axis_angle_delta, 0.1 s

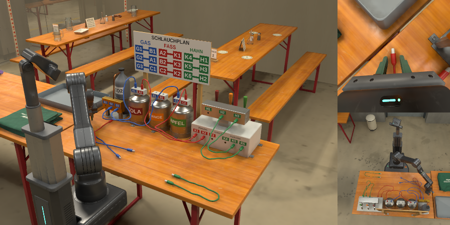R 610 529 21, 26 34 -90, 79 -61 0, 34. Base. Camera -946 -1060 1099, 76 48 -43, 53 -85 -1

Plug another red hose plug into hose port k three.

position: 0.0 0.0 -0.4
base: 0.0 0.0 0.0
